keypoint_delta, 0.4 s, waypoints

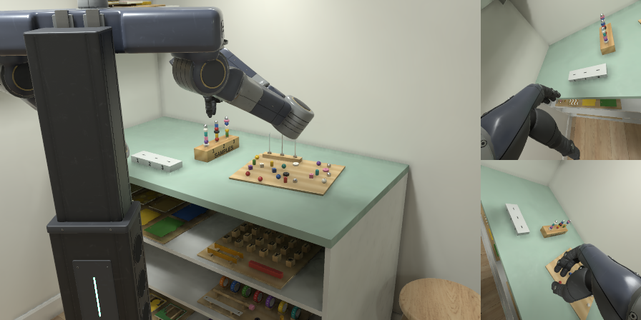R -103 384 1431, 0 100 0, 3 0 100, 16, tips 15 31 124, 24 62 125, 6 62 126, -10 40 66, -22 39 60. L -473 423 1484, 0 100 0, -3 0 -100, 96, tips 15 12 123, 21 -106 124, 4 -106 125, -13 -107 122, -28 -104 102. Base. Camera 683, -1 36 93, 100 2 0

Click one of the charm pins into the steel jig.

R500500500500500496500500504t500499500i500500500m500500500r500500500l500500500 L500500499500500501501499501 B590540567
